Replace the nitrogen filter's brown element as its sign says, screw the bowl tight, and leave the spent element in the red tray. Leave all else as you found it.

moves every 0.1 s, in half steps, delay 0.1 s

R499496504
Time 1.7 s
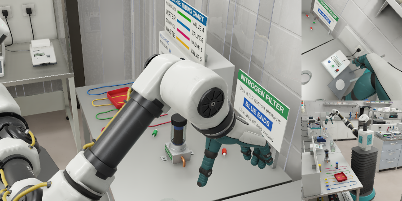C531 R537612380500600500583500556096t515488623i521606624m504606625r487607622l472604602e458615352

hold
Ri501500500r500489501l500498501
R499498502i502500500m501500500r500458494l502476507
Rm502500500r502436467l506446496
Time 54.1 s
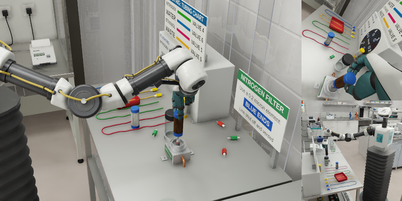C531 R526669519500600500492500600026t515528624i524568625m507568625r490540560l479539554e454638483

R458452572
R449478588
R445494592r500501499l500501499
R445504592
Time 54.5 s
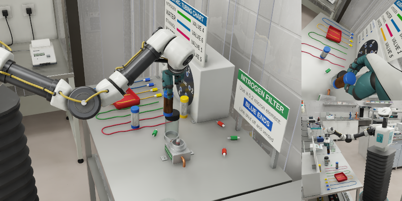C531 R517660535500600500492500600026t515528624i524568625m507568625r490541558l479540552e454640485

R443506592
R443506592r499501499l500501499
R446504591
R445504592
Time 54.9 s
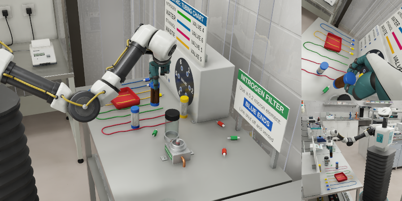C531 R506662556500600500492500600026t515528624i524568625m507568625r490542557l478541551e450649495

R445504592
R445506592
R446506591
R445506592
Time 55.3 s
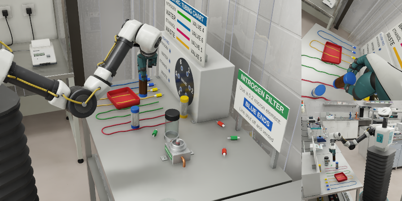C531 R494664576500600500492500600026t515528624i524568625m507568625r490542556l478542551e444656513

R446504591
R444506590
R444508590
R447514589
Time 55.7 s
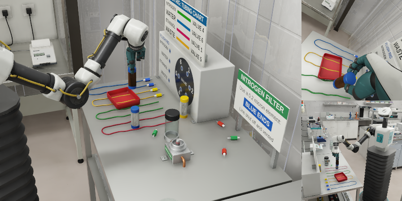C531 R483666596500600500492500600026t515528624i524568625m507568625r490542556l478542551e433658532

R450526586
R455544573
R463562557
R476566536
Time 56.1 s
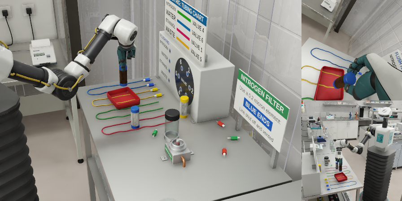C531 R473674614500600500492500600026t515528624i524568625m507568625r490542556l478542551e422658546

R487552517
R496530505
R498512499
hold
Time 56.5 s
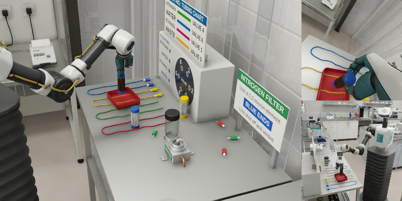C531 R471685617500600500492500600026t515528624i524568625m507568625r490542556l478542551e417661547

hold
hold
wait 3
R500496500
hold
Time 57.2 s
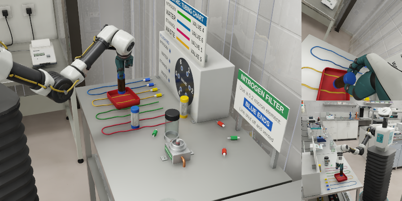C531 R471685617500600500492500600026t515528624i524568625m507568625r490542556l478542551e417661546

hold
hold
R496510500
R496524500
R496534499
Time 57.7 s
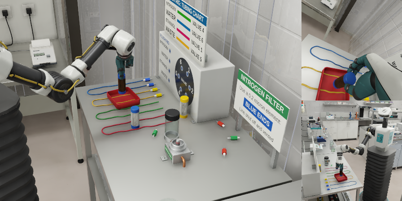C531 R471686617500600500492500600026t515528624i524568625m507568625r490542556l478542551e417661546

R496534499
R496530499
R497518501
R497504501
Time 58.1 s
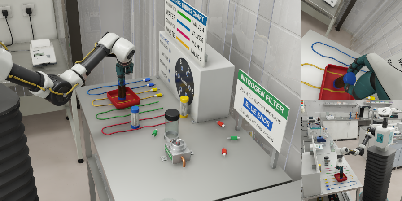C531 R471694617500600500492500600026t515528624i524568625m507568625r490542556l478542551e416663545

hold
hold
hold
Rt503520493i498489497m499489496
Rt499500500i500499500m500499500
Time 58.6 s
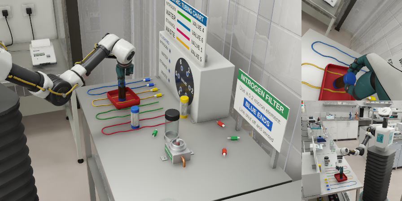C531 R471694617500600500492500600026t515528624i524568625m507568625r490542556l478542551e416663545

R496500499498498499500t500498500i500502500m500502500
Rt500497500i500504500m501505500
Rt500490500i500511500m500511500r500499502l500499501
R498496499t500487500i499514500m500513500l500499503
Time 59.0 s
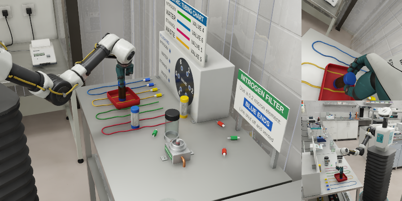C531 R471694617500600500491500600032t515524624i524571625m507572625r490542556l478542551e416663545

R497480501t500491500i500507500m499506500r500499506l500499503
R497462497500502500500t500497500r500499504l501498506
R503450475i500498500m500498500l500500503
R513446449r500500502l500500503
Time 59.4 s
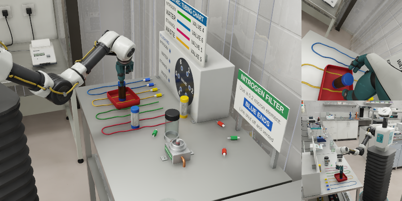C531 R471691617500600499492501600052t515514624i524580625m506580625r490540561l478540555e417662545

R521462424r500500502l500500502
R528480406
R529492397r500500502
R529496397r500500502l501500501
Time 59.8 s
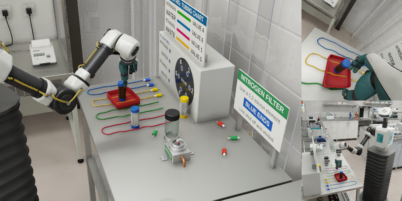C531 R477683599501600500492500600050t515514624i524579625m507579625r490540564l478540558e422666535

R529498397r500500502
R528500399
R526504405
R525508413
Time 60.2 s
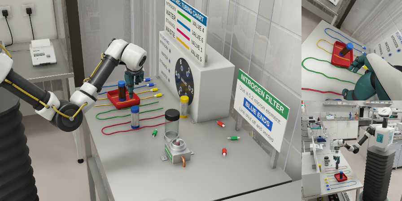C531 R484684576501600500492500600050t515514624i524579625m507579625r490540566l479540559e430670513

R517514438
R508516462
R502510484
hold
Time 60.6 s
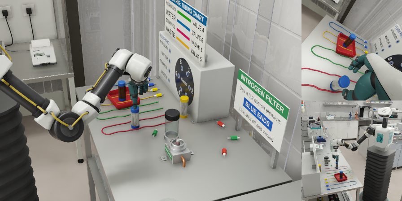C531 R487687564500600500492500600050t515514624i524579625m507579625r490540566l479540559e434668496

hold
hold
R497512501
R497526503
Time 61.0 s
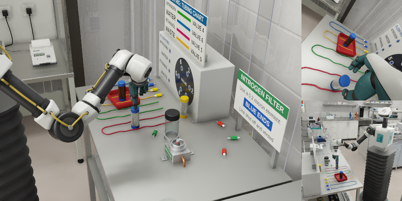C531 R488688564500600499492501600050t515514624i524579625m507579625r490540566l479540559e434668495

R497534503502500501500
R497530501
R497516501
hold
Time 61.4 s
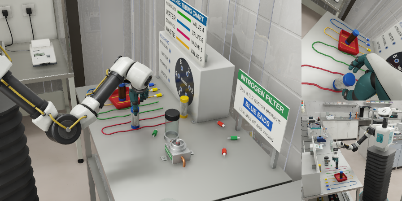C531 R488695565499600500492500600050t515514624i524579625m507579625r490540566l479540559e432670495

hold
hold
Rt500512500i500488500m500489500
Rm500488500
Rt500511500i500488500m500488500
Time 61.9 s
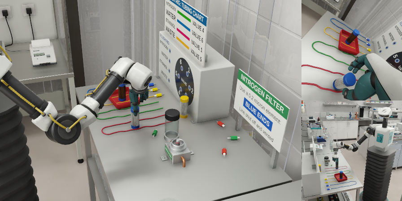C531 R488695565500600500492500600040t515519624i524574626m507574625r490540566l479540559e432671495

R498496499500498500500t500509500m500495500
Rt501505499i499497499m500498499
Rt502521494i498490497m499491496r500500498l500500498
R496498500t504535486i497482494m499483493r500500497
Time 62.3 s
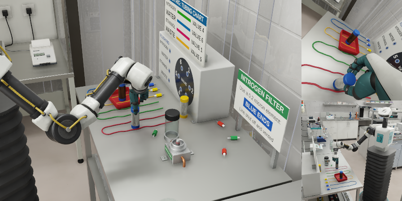C531 R488695565500600500491500600029t515525625i524568626m507568625r490540566l479540559e432670496

R496496500t504539483i497479493m499481492l501500497
R498482499t504539482i497477492m499479491r500500497
R501466496500502500500r500500497l501501498
R513448482500504500500l500500498
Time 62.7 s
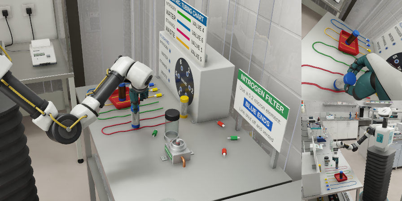C531 R488693565499600500491500600026t515527624i523568625m506567625r490540562l479540556e433670495

R527440463498506499500r500500497l500500498
R542446446500508500500
R554458433500510500500r500501497l500501498
R560464427500510500500
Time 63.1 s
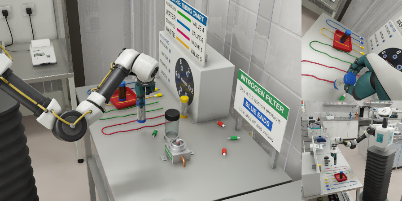C531 R496682555500600500496500600026t515527624i523567625m506567625r490540559l479540554e439663488

R558470428500508500500
R560474427501510498500r500501498l500501498
R558476426501510498500
R559476424498510499500
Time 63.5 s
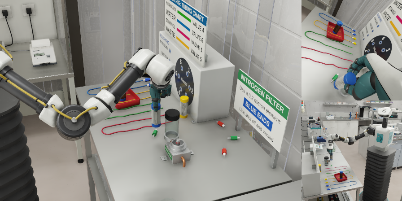C531 R509677539500600500504500600026t515527624i523567625m506567625r490541557l478541552e445652477

R560478427498508499500i498477492r499502499
R556484432500508500500
R550490438500508500500
R535500453499506497500
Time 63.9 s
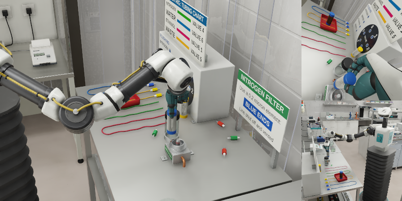C531 R523674523499600500510500599025t515527624i524567625m506567625r490543556l478542551e449644474

R519506473499504497500
R506504490
hold
hold
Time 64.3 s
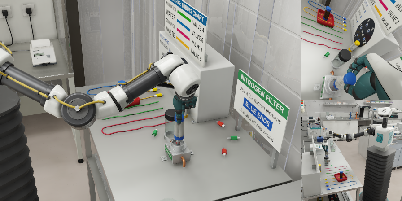C531 R527675518500600500513500599025t515527624i524567625m506567625r490543556l478542551e451641475

hold
R496506499501500503500
R497514497503500503500
R496518499
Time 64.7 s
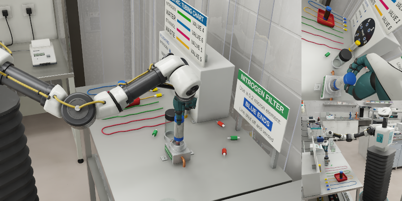C531 R527676518499600501513500599025t515527624i524567625m506567625r490543556l478542551e451641475

R496518499
R496518500
R496522500
R496528500
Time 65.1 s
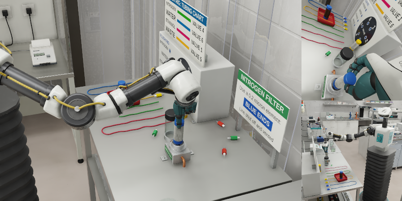C531 R527680517499600502513499599025t515527624i524567625m506567625r490543556l478542551e451642476

R497530501
R497526501
R497520501
hold
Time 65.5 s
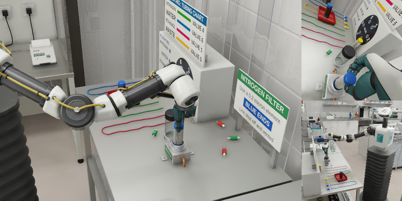C531 R527683518499600502513498599025t515527624i524567625m506567625r490543556l478542551e450643476

hold
R498514499t503530489i498483495m500485495
R498510499t501511498i499494499m500495499
R498506499t500499500i500501500m500501500
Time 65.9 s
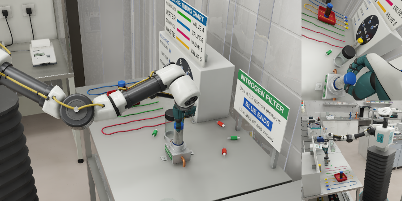C531 R527683517499600502513498599026t515527624i524567625m506567625r490543556l478542551e450643476

R497502501t500497500i499503500m499503500
R496500500t500495500i500505500m500505500
R496496500t500483500i500517500m500517500r500498504l500498504
R496480500t500478500i500521499m500520500r500499504l500499503
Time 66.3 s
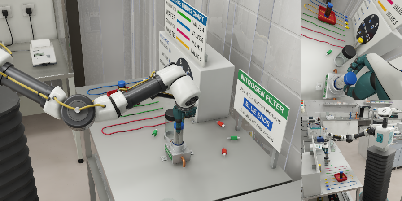C531 R527684517498600501513499599034t515523624i524572626m506572625r490543556l478542551e450643476

R494462504t500484500i499515500m500514500r500498507l501498506
R491448522t500493500i499505500l501500503
R489448545r500500504l500500503
R487472572498500499500t500501500i500499500r500500502l500500502
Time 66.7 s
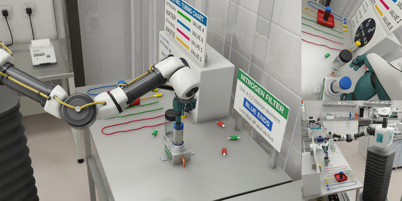C531 R527676520499600501513499599070t515504624i523589626m506588625r490541563l478540557e451642476

R486496593r500500502
R485514595498500499500
R485522584r500500502l501500501
R487524555
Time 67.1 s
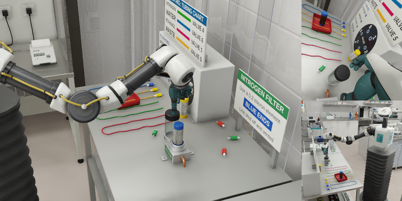C531 R524676539499600500513500599069t515505624i523588626m506588625r490541565l478540558e451646489

R491520529501500498500
R496512509l500499501
hold
R496496500
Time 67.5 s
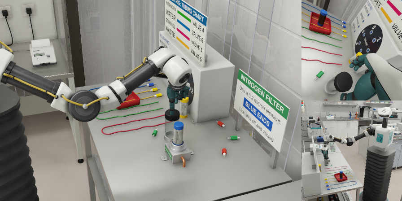C531 R524681545499600500513500599068t515505624i523588626m506588625r490541566l478539560e450649496

hold
hold
R496512500t500501500
R496528499t500507500i500498500m500497500r500500499l501500499
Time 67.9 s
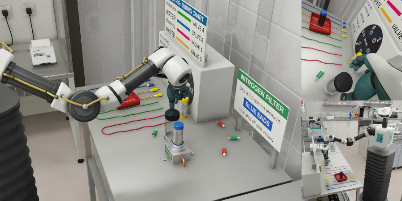C531 R524681546500600500513500599068t515505624i523588626m506588625r490541566l478539560e450649496

R496536499t500501500i500501500m501500500r500499500l501500500
R496532499t500508500i500496500m500496500r500500499l501501499
R496518499t500498500i500499500m501500500r500500501l500501500
Rm499500500
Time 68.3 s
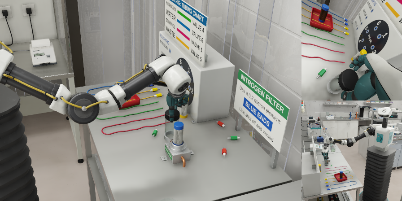C531 R523689545499600500513500599061t515510624i523586626m506586625r490540566l479539559e449651496

R496496500m500501500l500500501
hold
Rt500506500i500495500m500494500
Rt500512500i500489500m500488500
Rt500512500i500489500m500488500r500500499
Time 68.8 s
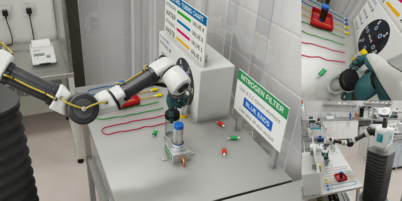C531 R523689545500600500513500599063t515508624i523585626m506586625r490540567l479539560e448652496

Rt500501500i500500499m500499500
Rt501511499i500497500m500497499r500500498l500500499
R496496499498498499500t502527494i499490498m500490496r500500497l500500497
R496494499t503541487i498480496m500481494l501500497
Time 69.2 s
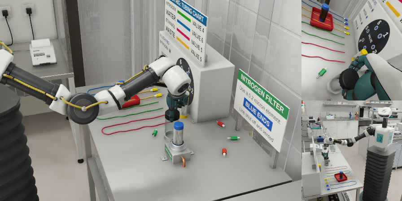C531 R523689545500600500513500599049t515516624i524579625m506579625r490540565l478539559e448652496

R497482501500498500500i498480496r500500497
R497464501501496498500t503541486i498476495m499477493r500500497l501501497
R496440499501494498500
R496422494500494500500r500500497
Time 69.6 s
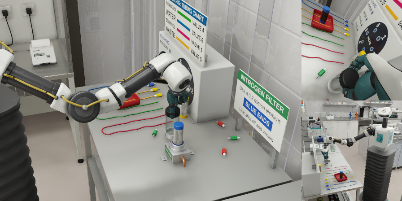C531 R524684545500600500510500600046t515518624i524578625m506578625r490540562l479540556e449651497

R498408489500492500500t504541485r500501497l500500498
R498402484500490500500t504540486i498479495m500479494l500500498
R500402472500490500500t504539487m500480494r500501497l500500498
R501412458500490500500t503537488i498480496m500481495l500501498
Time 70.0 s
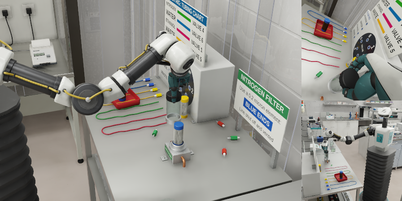C531 R524665543501600500503500600046t515517624i524578625m505578625r490541559l479540553e453643496

R504428439500490500500t503536489i498481496r500501498
R505446425500490500500t503535489m500482495
R508460417500492500500t503534490r500501499l500501499
R505476425500492500500i498482496m500483495r500501499
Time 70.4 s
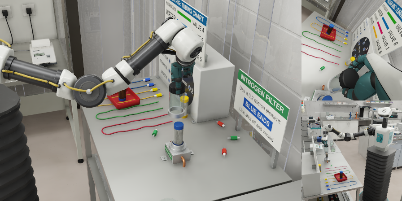C531 R526652528501600500496500600046t515517624i524578625m506578625r490542557l478541552e457634492

R502492445500494500500t502533490
R500506468
R496506488500498500500
Rt503535490m500482495
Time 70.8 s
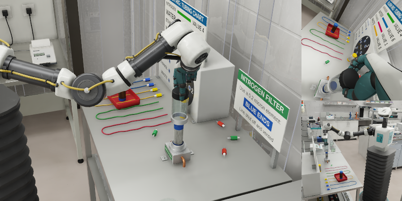C531 R527651518500600500493500600046t515517624i524577625m506578625r490543556l478542551e458629486

R496496500t503537489i498481496
hold
hold
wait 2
R494496500
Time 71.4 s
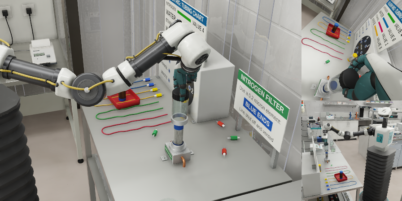C531 R527651518500600500492500600046t515517624i524577625m506578625r490543556l478542551e458629486

R491496501
hold
Rt504536489
hold
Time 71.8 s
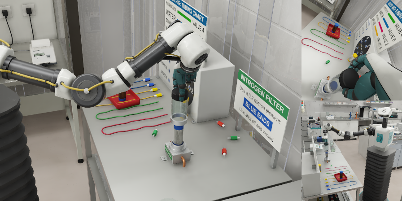C531 R527651518500600500492500600046t515517624i524577625m506578625r490543556l478542551e458630485

hold
R496510499
R496528499
R496548499
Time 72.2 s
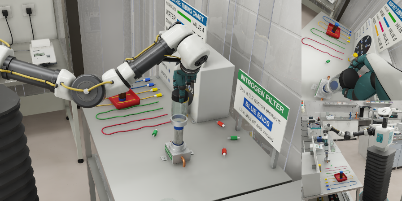C531 R527654518500600500492500600046t515517624i524577625m506577625r490543556l478542551e457630485

R496560499
R494564500500500500500
R494560500
R496544500
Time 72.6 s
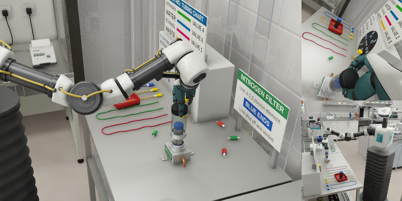C531 R527668518500600500492500600046t516517624i524577625m506577625r490543556l478542551e456635483

R496528500
R494520498
R494516498
R496506500
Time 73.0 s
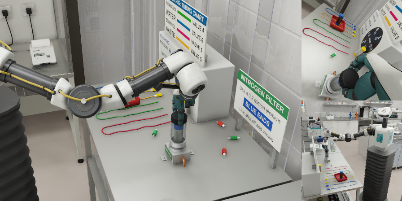C531 R527674518500600500492500600046t516517624i524577625m506577625r490543556l478542551e454638483

hold
hold
R496502499499520502500
R496502499499542502500
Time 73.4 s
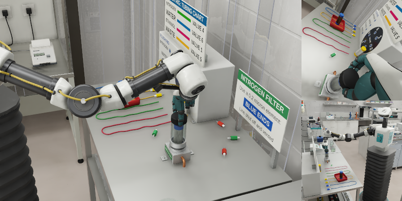C531 R527675518500600500494500600046t515517624i524577625m506577625r490543556l478542551e454638483

R494502498500560500500
R496502499500574500500
R496502499500580500500
R496502500500582500500
